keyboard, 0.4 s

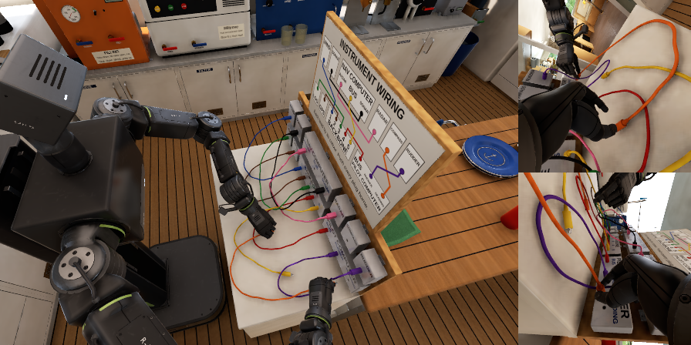R 194 797 153, 63 70 34, -22 -26 94, 2, tips 12 30 104, 13 52 105, 6 38 53, -8 36 47, -18 35 43. L 19 816 335, 33 93 15, -51 5 86, 15, tips 12 -20 104, 13 -58 105, 5 -37 62, -8 -34 55, -18 -33 50. Base. Camera 1661, -1 82 58, 100 1 0

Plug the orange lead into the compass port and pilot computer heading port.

R> x2 L> d5 w1 i6 e9 l10 x1
